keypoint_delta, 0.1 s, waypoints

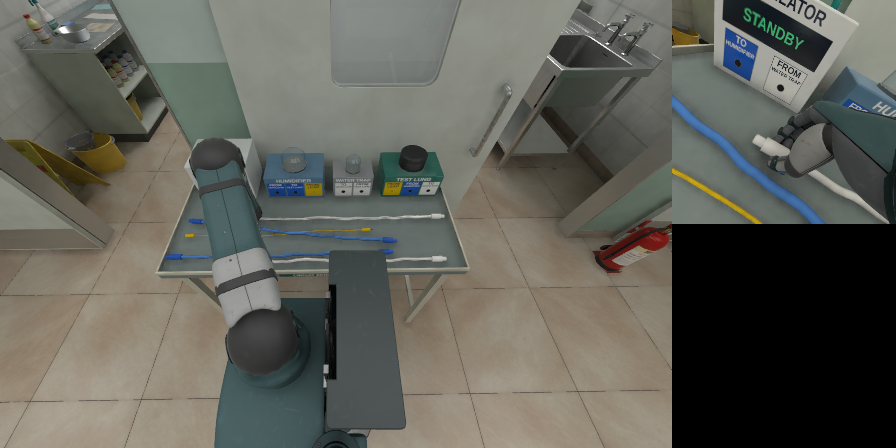R -363 868 653, -29 96 4, -2 -4 100, 20, tips 15 28 125, 24 62 126, 7 64 125. Base. Head -90 54. Camera 885, 0 81 58, 100 0 0

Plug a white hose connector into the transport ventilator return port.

R499503499500500494500500503t500499500i500502499m500497500 B500500500 E501500
